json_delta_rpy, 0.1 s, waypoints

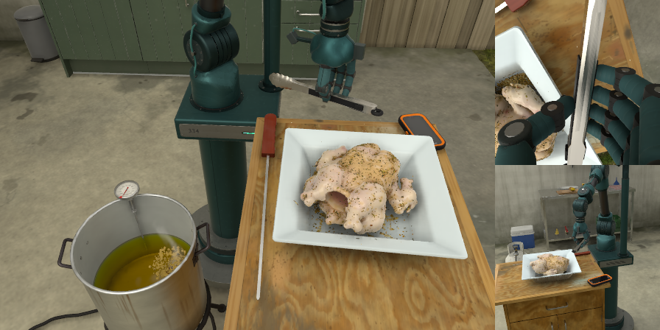R 304 329 1010, 4 1 -100, -91 41 -4, 12, tips 0 -11 142, 35 23 145, 12 20 146, -12 18 146, -35 15 146. Camera 1135 250 1534, -73 -10 -67, -11 99 -3

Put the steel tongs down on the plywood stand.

{"arm": {"position": {"x": -8.4, "y": 26.2, "z": -3.7}, "rotation": {"roll": -0.3, "pitch": 1.3, "yaw": 4.9}, "grip": 0.00, "thumb": {"thumb_x": 0.0, "thumb_y": 16.1, "thumb_z": -7.1}, "index": {"index_x": 0.0, "index_y": -7.8, "index_z": -2.0}, "middle": {"middle_x": 0.0, "middle_y": -8.3, "middle_z": -2.6}, "ring": {"ring_x": 0.0, "ring_y": -9.5, "ring_z": -3.0}, "little": {"little_x": 0.0, "little_y": -9.5, "little_z": -3.8}}}
